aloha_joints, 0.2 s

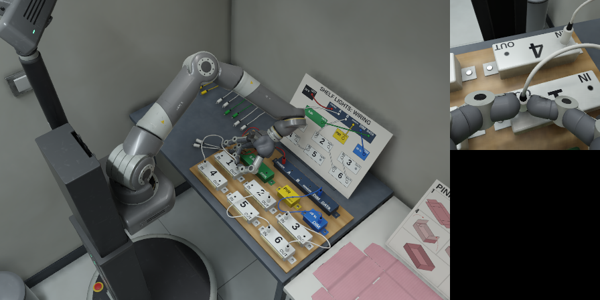R joints -20 64 -47 89 -103 -124 111, 449 -55 891, -74 24 -62, 32 95 -1, 6, tips 0 -17 159, 30 95 176, 0 12 161, -30 95 176. Torso joints 752. Base. Camera -218 -824 2187, 40 51 -76, 78 -62 0
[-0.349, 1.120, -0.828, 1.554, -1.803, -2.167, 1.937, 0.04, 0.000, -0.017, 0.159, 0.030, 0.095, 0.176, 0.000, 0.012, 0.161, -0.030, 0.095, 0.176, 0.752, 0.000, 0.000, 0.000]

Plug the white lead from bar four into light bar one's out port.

[-0.349, 1.129, -0.825, 1.554, -1.802, -2.157, 1.932, 0.00, 0.000, 0.000, 0.148, 0.030, 0.095, 0.176, 0.000, -0.014, 0.143, -0.030, 0.094, 0.176, 0.752, 0.000, 0.000, 0.000]
